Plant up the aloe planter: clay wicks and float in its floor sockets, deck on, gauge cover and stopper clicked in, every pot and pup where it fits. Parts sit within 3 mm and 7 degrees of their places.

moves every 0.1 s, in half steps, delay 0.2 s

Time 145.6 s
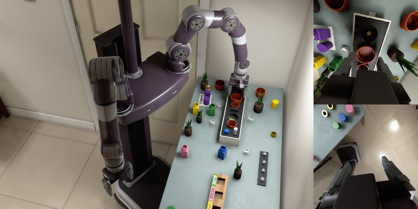C544 R449788433500600500428500430094e447669465 L596824593500600500596500471071e570702589

L584490567
L587496565501498498500
L590498557
L588498544
L577506526
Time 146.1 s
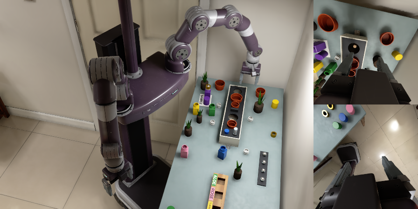C544 R449787433500600500428500430094e447669465 L615818607500600499596500472071e574704596

L563522511
L543550502
L526570499
L511566497
L503548499
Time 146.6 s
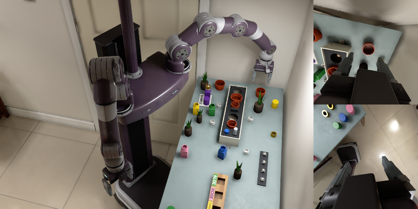C544 R449787433500600500428500430094e447669465 L633823614499600500596500472071e583720599

L498526499
hold
hold
hold
L499514497
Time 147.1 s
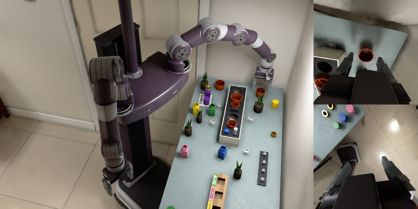C544 R449787433500600500428500430094e447669465 L635834614500600500596500472071e585730599

L499530495
L499534495
Re501500498 L499526497e497530498
Re502500497 L498514499e497520498
Le497506498
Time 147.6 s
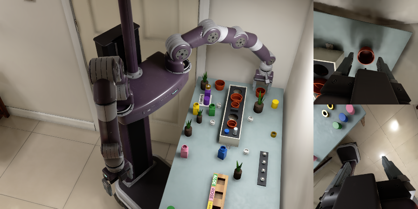C544 R449787433500600500428500430094e447669465 L635838613500600500596500472071e585735599

hold
hold
hold
L499498502500500500477
hold
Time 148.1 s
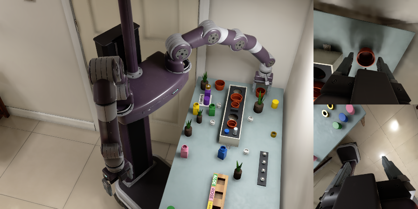C544 R449788433500600500428500430094e447669465 L635841613500600500596500472071e585737599

L497498501
hold
hold
L498498499500500500497
hold
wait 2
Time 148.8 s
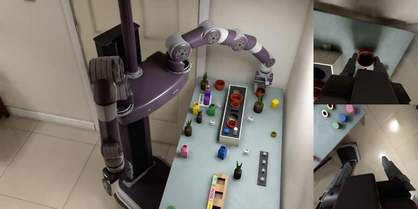C544 R449787433500600500428500430094e447669465 L635841613500600500596500472051e585737599

L497474501
L497446501
L497418501
L494404499
L485400498
L471406497
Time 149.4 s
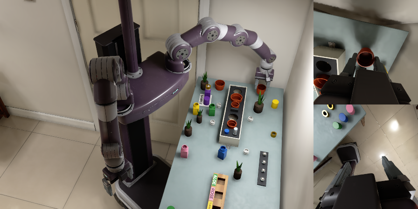C544 R449787433500600500428500430094e447669465 L635832613500600500596500472051e584728598

L446426494
L423448490
L405472489
L398490489
L399508487
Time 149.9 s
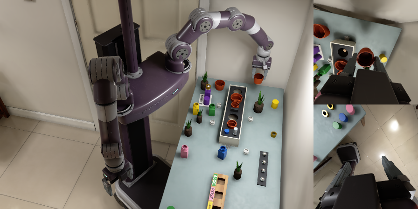C544 R449787433500600500428500430094e447669465 L625812611501600500596499472051e576705597

L406524487
L429544491
L458556496
L482554499
L496542500
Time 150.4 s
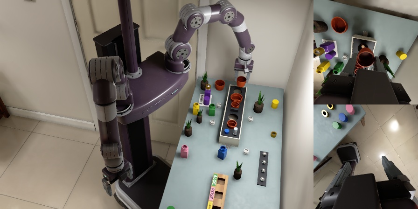C544 R449788433500600500428500430094e447669465 L602815608501600500596499472051e567698597

L497524501
hold
hold
hold
L498498499
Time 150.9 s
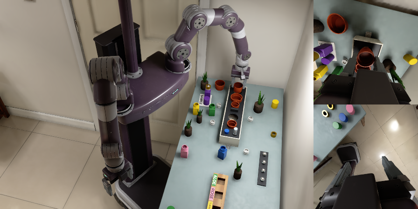C544 R449787433500600500428500430094e447669465 L600825608500600500596500472051e570704598

hold
hold
L498498499
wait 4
L502500501
L501502503
L501506503
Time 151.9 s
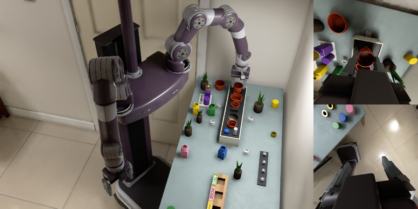C544 R449787433500600500428500430094e447669465 L599824608500600500596500472051e570704598

L499508502
L500508500
L498508499
L497508501
L497510501
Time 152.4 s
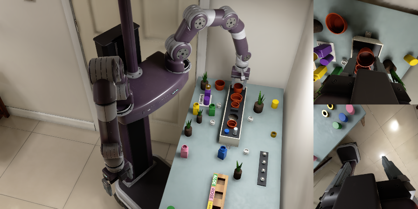C544 R449787433500600500428500430094e447669465 L600826608500600500596500472051e570706598

L499508502
L500508500
L498508499
L498510499
L499508502
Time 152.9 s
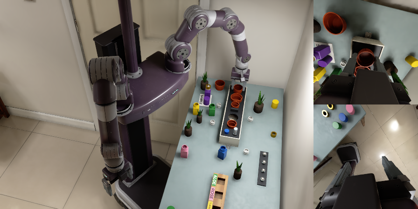C544 R449787433500600500428500430094e447669465 L600829608500600500596500472051e571708598

L499508502
L497508501
L498506499500500500515
hold
L499500502
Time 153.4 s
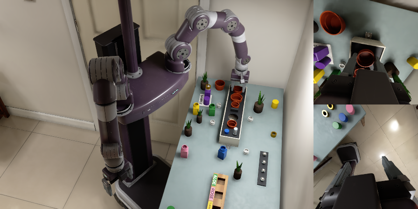C544 R449787433500600500428500430094e447669465 L600831608500600500596500472051e572711599

hold
hold
L498498499
hold
hold
hold
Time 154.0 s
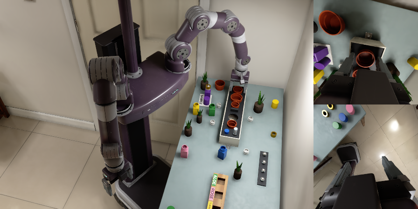C544 R449787433500600500428500430094e447669465 L600832608500600500596500472066e572711599

L497472501
L496442502500500500510
L490420510
L480414523
L459428546
L443452566
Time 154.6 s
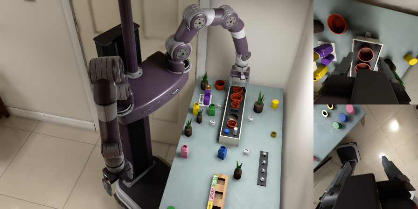C544 R449787433500600500428500430094e447669465 L599822609500600500596500472076e569703598

L433480579
L431502583
L439530573
Re501500498 L451554560e485546547
L471578538
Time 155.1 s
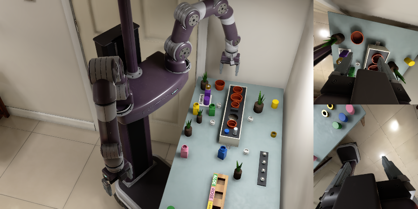C544 R449787433500600500428500430094e447669465 L586812625501600499596499472076e558693607

L484588519
L493576508
L496552502
L497526501
hold
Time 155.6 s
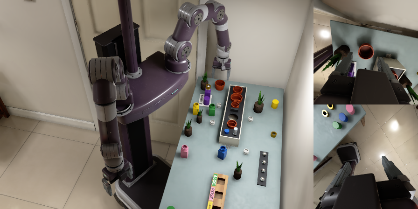C544 R449787433500600500428500430094e447669465 L579831633500600499596500472076e558708617

L498500499
hold
L500502500
L501514498
L500528496
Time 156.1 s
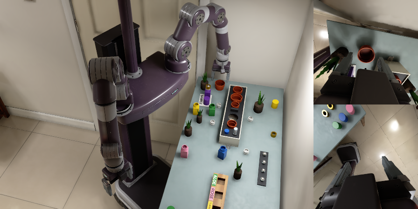C544 R449787433500600500428500430094e447669465 L578834633500600500596500472076e559711617

L500532496
L499526497
L500514500
hold
L500500500
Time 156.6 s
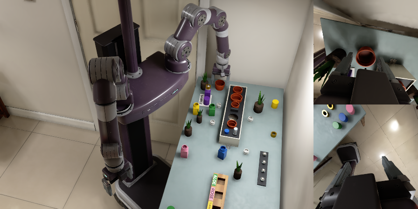C544 R449787433500600500428500430094e447669465 L579840633500600500596500472076e561717618

L498498499500500500477
hold
hold
hold
hold
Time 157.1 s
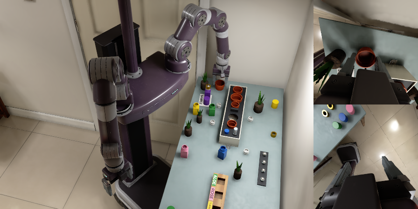C544 R449787433500600500428500430094e447669465 L578841633500600500596500472057e561717618

hold
L500472500
L500444500
L498416499
L498402496
L499402481
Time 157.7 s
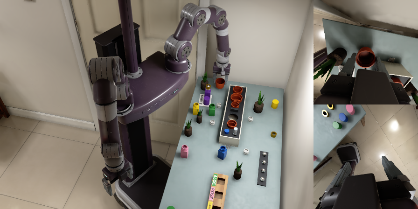C544 R449787433500600500428500430094e447669465 L579836633500600500596500472056e560712617

L502412462
L503434435
L506454411
L509474397
L510486392
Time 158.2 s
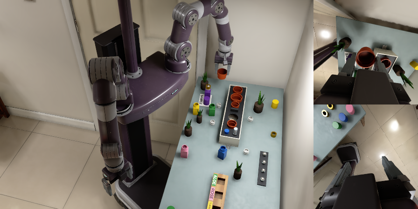C544 R449787433500600500428500430094e447669465 L579813625500600500596500472056e555693608

L509496389497500498500
L507500388
L507500388
L509500389
L509500389
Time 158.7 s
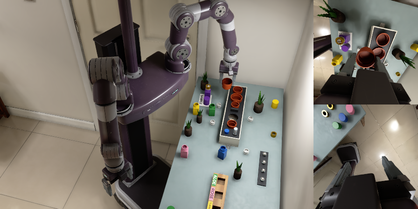C544 R449788433500600500428500430094e447669465 L582810598501600501596500472056e556687591

L509504389
L508514391
L508524398
Re501500498 L506540422e515540451
Re502500497 L504552449e517550466
